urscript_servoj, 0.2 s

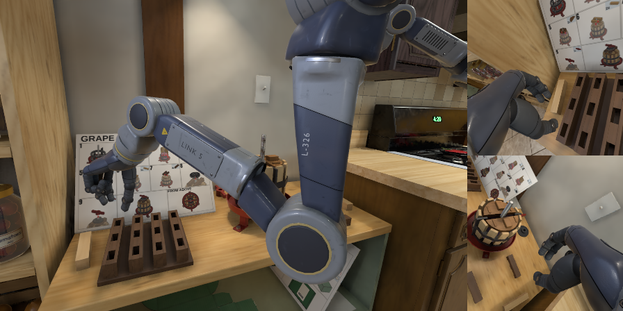R joints 58 86 -64 124 79 -83 28, 408 -144 402, 5 -6 -100, 82 57 1, 29, tips 15 25 124, 24 69 125, 7 68 125, -10 40 66, -22 39 59. L joints 84 6 -42 108 1 -69 4, 387 481 160, 8 8 -99, -71 -69 -11, 38, tips 15 -20 125, 24 -73 125, 7 -73 126, -10 -40 66, -22 -39 60. Torso joints 660. Base. Camera -131 421 383, 90 -38 -23, -38 -92 4
servoj([1.0047, 1.5077, -1.1119, 2.1625, 1.3860, -1.4517, 0.4934]) # right
rq_move(179) # right
set_thumb([0.015, 0.025, 0.124]) # right
set_index([0.024, 0.069, 0.125]) # right
set_middle([0.007, 0.068, 0.125]) # right
set_ring([-0.010, 0.040, 0.066]) # right
set_little([-0.022, 0.039, 0.059]) # right
servoj([1.4602, 0.1039, -0.7417, 1.8873, 0.0209, -1.2082, 0.0760]) # left
rq_move(155) # left
set_thumb([0.015, -0.020, 0.125]) # left
set_index([0.024, -0.073, 0.125]) # left
set_middle([0.007, -0.073, 0.126]) # left
set_ring([-0.010, -0.040, 0.066]) # left
set_little([-0.022, -0.039, 0.060]) # left
set_torso([0.660])
set_base([0.000, 0.000, 0.0000])

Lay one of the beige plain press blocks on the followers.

servoj([1.1953, 1.3954, -1.0442, 2.1217, 1.5705, -1.4736, 0.1423]) # right
rq_move(178) # right
set_little([-0.021, 0.039, 0.059]) # right
servoj([1.3993, 0.1219, -0.7525, 1.8061, -0.1447, -1.1567, 0.3130]) # left
set_thumb([0.015, -0.021, 0.125]) # left
set_ring([-0.010, -0.040, 0.065]) # left
set_little([-0.021, -0.039, 0.059]) # left
set_base([0.000, 0.000, 0.0004])
